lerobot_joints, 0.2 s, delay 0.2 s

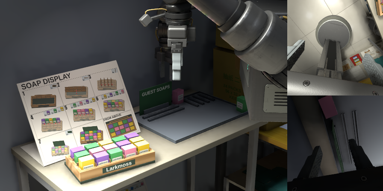R joints 93 78 -115 73 -69 7 40, 391 -690 149, 1 0 -100, -72 69 0, 51. L joints 128 9 -86 132 -69 34 -139, 312 50 428, 0 0 -100, 0 -100 0, 110. Torso joints 882. Base. Camera 259 1253 821, 11 -92 -36, -99 -11 -2
{"right_j1.pos": 93.4, "right_j2.pos": 78.0, "right_j3.pos": -114.7, "right_j4.pos": 72.7, "right_j5.pos": -69.4, "right_j6.pos": 7.1, "right_j7.pos": 39.8, "right_grip.pos": 47, "left_j1.pos": 127.9, "left_j2.pos": 9.2, "left_j3.pos": -86.1, "left_j4.pos": 132.1, "left_j5.pos": -69.3, "left_j6.pos": 33.5, "left_j7.pos": -139.4, "left_grip.pos": 100, "t1.pos": 882.2, "forward.pos": 0.0, "left.pos": 0.0, "turn_left.pos": 0.0}

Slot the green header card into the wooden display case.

{"right_j1.pos": 92.4, "right_j2.pos": 77.6, "right_j3.pos": -115.0, "right_j4.pos": 71.2, "right_j5.pos": -68.5, "right_j6.pos": 7.3, "right_j7.pos": 39.0, "right_grip.pos": 47, "left_j1.pos": 128.0, "left_j2.pos": 9.1, "left_j3.pos": -86.1, "left_j4.pos": 132.0, "left_j5.pos": -69.3, "left_j6.pos": 33.5, "left_j7.pos": -139.4, "left_grip.pos": 100, "t1.pos": 882.2, "forward.pos": 0.0, "left.pos": -0.1, "turn_left.pos": 0.0}
